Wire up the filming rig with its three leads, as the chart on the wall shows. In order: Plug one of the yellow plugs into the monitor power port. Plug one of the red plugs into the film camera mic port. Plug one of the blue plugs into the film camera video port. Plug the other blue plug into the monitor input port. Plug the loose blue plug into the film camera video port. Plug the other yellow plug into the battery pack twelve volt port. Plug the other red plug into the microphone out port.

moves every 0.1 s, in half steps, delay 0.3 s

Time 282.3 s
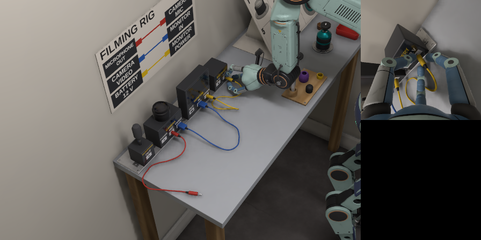C547 R518818594430544556541589483024t500481647i517510647m483510647e562704560

Rt500505500i495497500m504497500
hold
Rt500505500m504497500
Rt500505500i495497500m504498500
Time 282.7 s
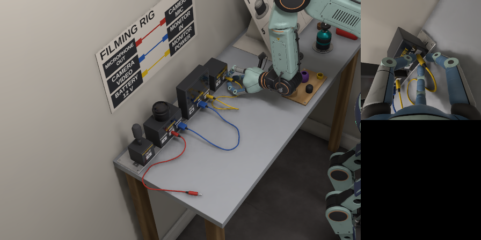C547 R518818594429541557539590483022t500481647i517510647m483510647e561705560

Rt500501499i498499499m501499499
Rt500507496i489494494m510494494
Rt500514492i480488486m520489487
Rt500516491i478487484m522488485
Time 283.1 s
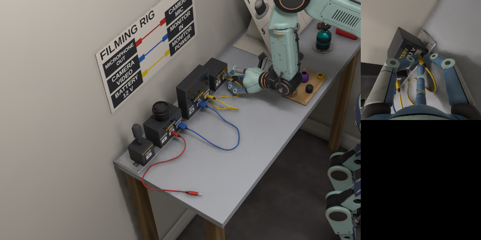C547 R518818594429541557539590483012t500487647i512507647m487507647e561705560

R500500500t500517490i476487482m524488483
Rt500518489i474487481m525488482
Ri474487480m526487481
Rt500518489i473487480m527487480
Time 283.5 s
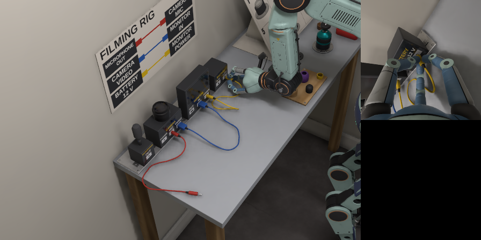C547 R518818594429541557539591483006t500490645i510505645m489505645e561705560

Ri473487479
Rt500519488i472487478m528487479
Rt500520487i470486476m530486477
Rt500523484i467484472m533484472
R497500502i467484471
R492500506
R488498508t500522485
R485498513
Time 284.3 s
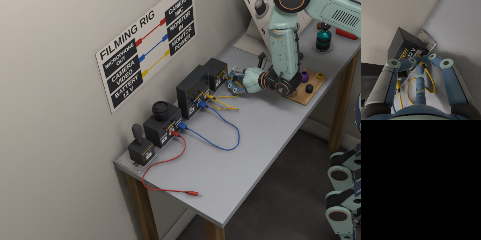C547 R518818594429541557539590483005t500492643i510505645m489505645e561705560

R481498515
R482500512t500517489i466485471m534484471
Rt500513491i470485473m529491476
R491504504i470485474m530491477
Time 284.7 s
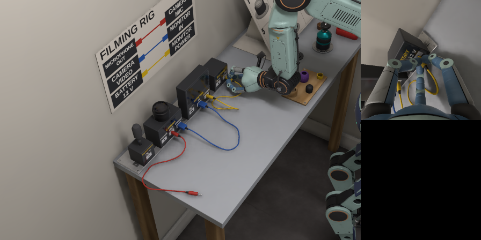C547 R516817596429541557539590483000t500500639i508502644m491497642e561704561

R491504504
Rt500491505i496500499m504506501
Rt500501500i483493490m517499492
Rt500511493i472487477m529492479
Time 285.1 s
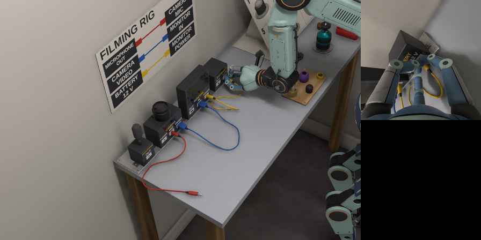C547 R516817596429541557539590483000t500500639i508502644m491497642e562704561

Rt500509495i475489481m526494482
R497502502t500505498i480492486m521497488
R498498501t500492505i496501499m505506500
R502498496499500503500m504504500
R510500490501500509500t500488506i500503500m500507501
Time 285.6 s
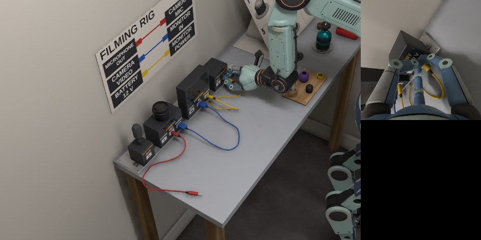C547 R515817596429541557539591483000t500499639i509502644m490497643e562704561

R515502490502500511500t500485506i505506501m496509502
R508500494500500507500t500484505i507507501m494510502
Rt500491502i508507502m494508502
Ri504503501
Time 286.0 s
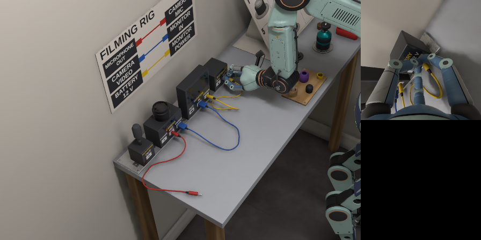C547 R517817595428538557536592483004t500493643i510503645m488501645e561706560

hold
Rm500501500
hold
R500502500502500503500
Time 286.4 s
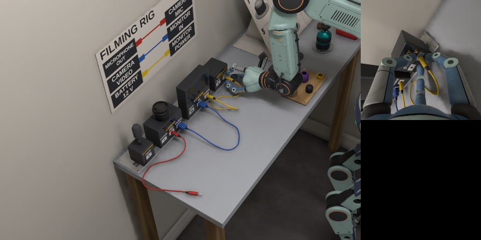C547 R517816595427537557533593483024t500480647i517510647m483510647e560706560

R502508496506498506500
R504512495507498507500
R504512495503500505500
R503510498
hold
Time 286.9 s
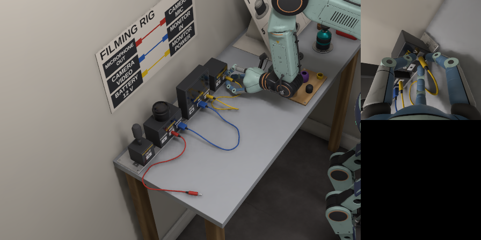C547 R517817594425533558531594486024t500480647i517510647m483510647e558711560

hold
Rt500505500i496497500m505497500
Ri495497500
Rt500505500m505497500
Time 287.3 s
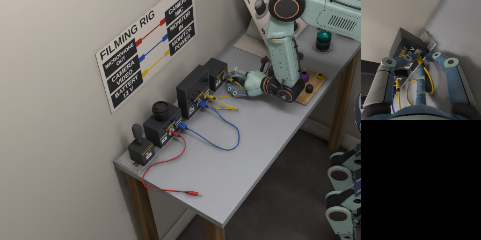C547 R518819594425532558530595486024t500480647i517510647m483510647e558713560

Rt500505500i495497500m505497500
Rt500506497i492496496m508495495
Rt500508496i490494494m510494494
Rt500510495i488493493m512493493
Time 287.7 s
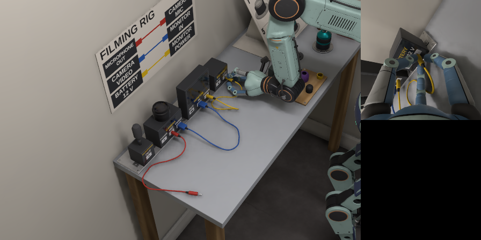C547 R518819594425532558530595486014t500485647i513507647m488508647e558713560

Rt500511495i488493493m512493493
R500500500499500498500t500512495i487493493m513492493
R498498501494500492500i486492492m514492492
R498494501488500486500t500513494i485491491m515491491
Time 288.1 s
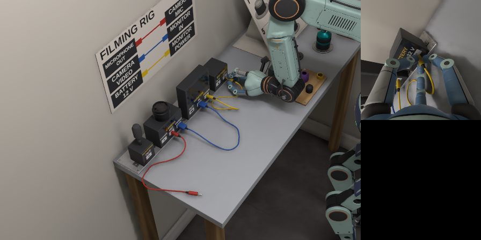C547 R518819594425532558529595486008t500487646i511506646m490506646e558713560

R498496501489500488500i484490490m516490490
R498498501t500514493i483490489m517490489
Rt500515492i482489488m518489488
Ri481489488m519489488
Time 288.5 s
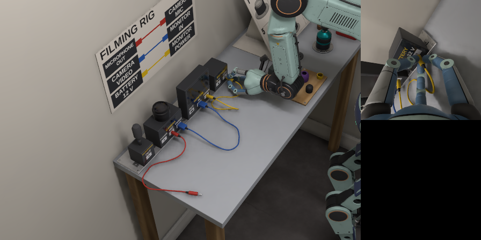C547 R518818594427539556535592482008t500488646i510506646m491506646e560706560

Rt500516491i480488487m520488487
R495502503t500517491i479487486m520488486
R492502506t500518490i478487485m521487485
R492500506i477486484m522487484
Rt500519489i477486483m523486483
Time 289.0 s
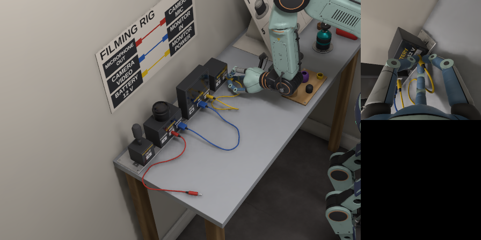C547 R518818594428541556537591481007t500488646i510506646m491506646e561706560

Rt500519489i476485482m524486482
hold
R493502504
R492502506
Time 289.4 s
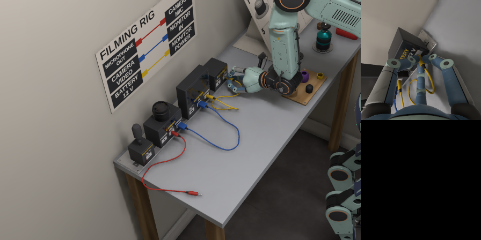C547 R517818594428541556537591481007t500489646i510506646m491506646e561705561

R488502508
R485502510
R482502512
R480500513t500519489i474484480m525484480
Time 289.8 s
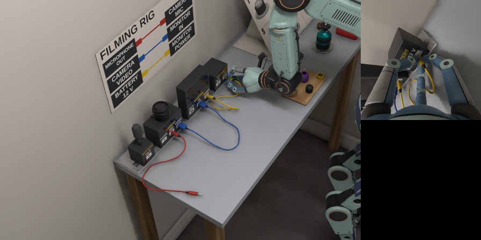C547 R517818595428541556537591481007t500489645i510506646m491506646e561705561

R483502514
R486502512t500520488i473484479m526483479
Rt500521488
Rm527483478
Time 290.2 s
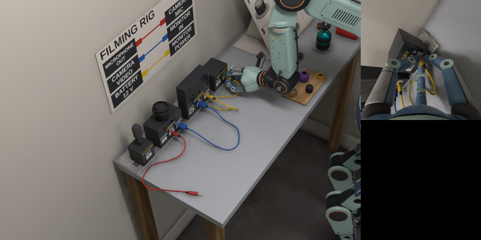C547 R516818595428541556537591481006t500489645i510506646m491507646e561705561

Rt500521487i472483478
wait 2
R495502503
R502502499
R502502499
hold
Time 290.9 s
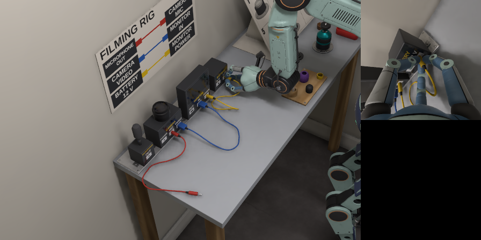C547 R516818595428541556537591481006t500490645i510507646m491507646e561705561

hold
Rt500511494i485491491m515491491
Rt500501500i499500500m501500500
Rt500498500i502501500m498501500
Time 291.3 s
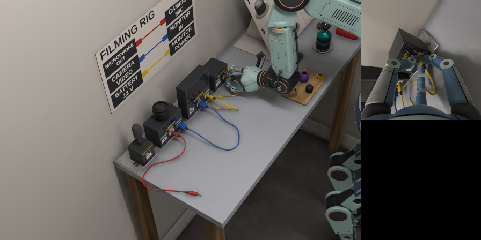C547 R516818595428541556537591481006t500490645i510506646m491506646e561705561

Rt500497500i503502500m497502500
R498502501t500494499i505503499m494503499
Rt500493500i505503500m493503500
Rt500493501m495502500
Rt500498501
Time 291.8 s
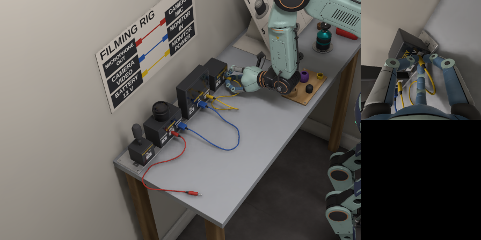C547 R516818595428541556537591481013t500486646i513508646m488508646e561705561

R502494499499502498500
R507484496496506498500
R510472490491512494500t500499500i501500500m499500500
R514458488486520490500t500499500
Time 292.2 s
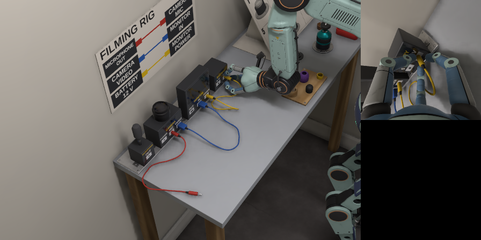C547 R516818595428542556537591480024t500480646i517510646m483510646e561705561

R518446483483526490500
R519440475479528487500
R519442470479528487500
R516454470481526489500
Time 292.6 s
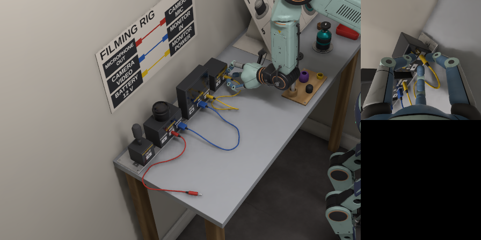C547 R520809593439551561538586467025t500480646i518510646m482510646e568691555

R510472479484518491500
R503488491
hold
R500500500
